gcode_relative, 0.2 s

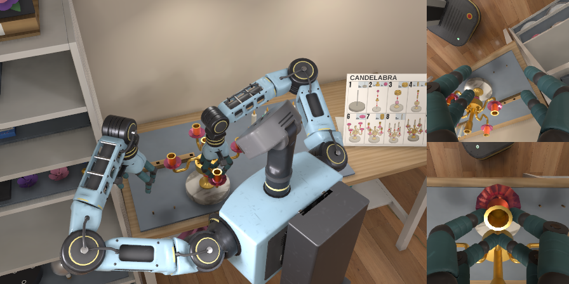R 374 -65 216, 3 0 -100, 37 93 1, 22, tips 18 -19 130, 19 20 130, -19 5 126, -19 -5 126. L 383 221 359, 6 -9 -99, 81 58 -1, 65, tips 18 40 131, 19 -41 131, -19 -40 131, -19 40 131. Base. Camera -411 583 1285, 57 -46 -68, -65 -76 -3

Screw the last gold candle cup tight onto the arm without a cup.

T1 G91 G1 X-3.3 Y-3.8 Z-0.6 A0.3 B-0.1 C-15.8 S7.5
T2 G91 G1 X0.0 Y0.0 Z0.0 A0.0 B0.0 C0.0 S65.5
